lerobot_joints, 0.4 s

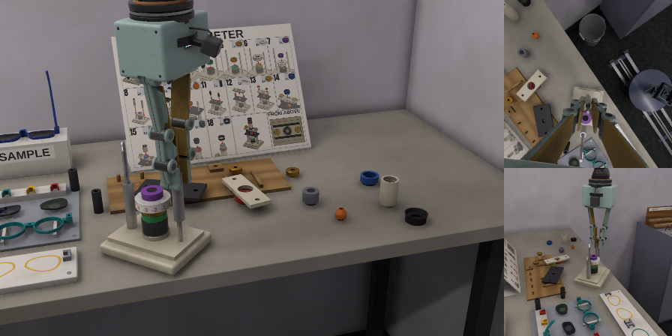R joints -23 35 115 -1 30 -86, 664 263 154, 1 -1 -100, -94 -35 0, 16. Torso joints 203. Base. Camera 194 -435 547, 61 67 -42, 74 -67 -1
{"j1.pos": -22.8, "j2.pos": 35.1, "j3.pos": 114.7, "j4.pos": -1.3, "j5.pos": 30.1, "j6.pos": -86.3, "grip.pos": 9, "t1.pos": 202.6, "forward.pos": 0.0, "left.pos": 0.0, "turn_left.pos": 0.0}

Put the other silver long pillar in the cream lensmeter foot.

{"j1.pos": -22.8, "j2.pos": 38.4, "j3.pos": 115.6, "j4.pos": -1.3, "j5.pos": 25.8, "j6.pos": -86.2, "grip.pos": 0, "t1.pos": 202.6, "forward.pos": 0.0, "left.pos": 0.1, "turn_left.pos": 0.0}
